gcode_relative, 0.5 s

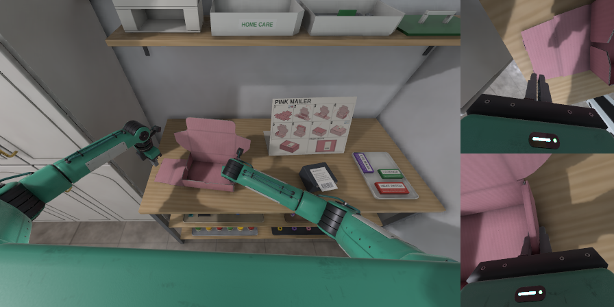R 586 -2 23, 45 -3 -89, -9 -100 -1, 9. L 591 377 92, 0 1 -100, -52 -85 -1, 4. Base. Head 2 52. Camera 129 4 779, 61 2 -79, 4 -100 0

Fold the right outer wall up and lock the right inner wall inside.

T1 G91 G1 X-0.1 Y0.6 Z-3.5 A0.0 B0.0 C0.0 S8.5
T2 G91 G1 X16.8 Y28.4 Z-48.3 A2.0 B-1.3 C22.4 S0.0
